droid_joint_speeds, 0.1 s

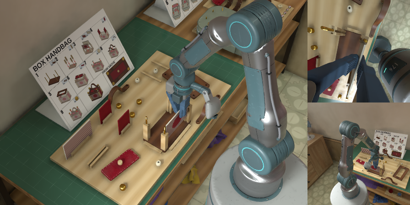R joints 4 13 136 -1 31 -103, 389 -28 135, 0 -1 -100, -99 -16 0, 3. Torso joints 176. Camera -260 774 1404, 45 -46 -76, -71 -70 0

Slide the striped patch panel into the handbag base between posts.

[0.00, 0.19, 0.04, -0.01, -0.23, 0.01, 1.00, 0.000]
